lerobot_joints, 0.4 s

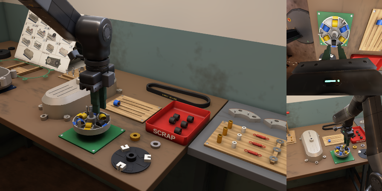R joints 19 36 93 0 52 94, 473 -215 110, 0 0 -100, 92 -40 0, 23. Torso joints 489. Camera -243 -365 497, 90 3 -43, 4 -100 2
{"j1.pos": 19.4, "j2.pos": 35.7, "j3.pos": 92.8, "j4.pos": 0.0, "j5.pos": 51.5, "j6.pos": 94.0, "grip.pos": 21, "t1.pos": 488.7}

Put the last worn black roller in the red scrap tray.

{"j1.pos": 19.7, "j2.pos": 38.3, "j3.pos": 94.5, "j4.pos": 0.0, "j5.pos": 47.3, "j6.pos": 101.7, "grip.pos": 21, "t1.pos": 488.7}
